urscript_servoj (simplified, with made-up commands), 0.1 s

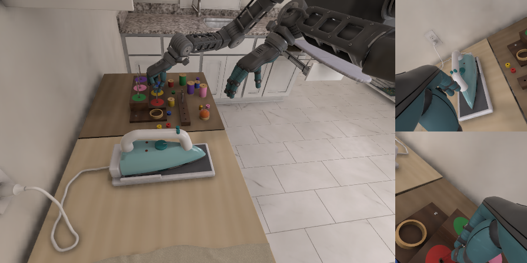R joints 15 31 -23 96 13 -60 32, 596 -282 92, 10 -1 -99, 99 -9 10, 0, tips 15 35 125, 17 51 125, 7 44 70, -10 40 62. L joints 78 39 -94 136 38 -93 97, 395 60 254, 0 0 -100, -100 0 0, 96, tips 15 12 123, 21 -106 124, 4 -106 125, -13 -107 122. Torso joints 550. Base. Camera 778 494 567, -34 -65 -68, -91 42 6
right: servoj([0.2593, 0.5409, -0.3958, 1.6706, 0.2255, -1.0428, 0.5622])
right: rq_move(255)
right: set_thumb([0.015, 0.035, 0.125])
right: set_index([0.017, 0.051, 0.125])
right: set_middle([0.007, 0.044, 0.070])
right: set_ring([-0.010, 0.040, 0.062])
left: servoj([1.3605, 0.6811, -1.6402, 2.3698, 0.6675, -1.6227, 1.6845])
left: rq_move(0)
left: set_thumb([0.015, 0.012, 0.123])
left: set_index([0.021, -0.106, 0.124])
left: set_middle([0.004, -0.106, 0.125])
left: set_ring([-0.013, -0.107, 0.122])
set_torso([0.550])
set_base([0.000, 0.000, 0.0000])

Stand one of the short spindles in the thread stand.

right: servoj([0.2546, 0.5410, -0.3956, 1.6703, 0.2233, -1.0384, 0.5636])
right: set_thumb([0.015, 0.041, 0.123])
right: set_index([0.016, 0.050, 0.124])
right: set_middle([0.007, 0.044, 0.071])
right: set_ring([-0.010, 0.040, 0.063])
set_base([0.000, 0.000, -0.0002])
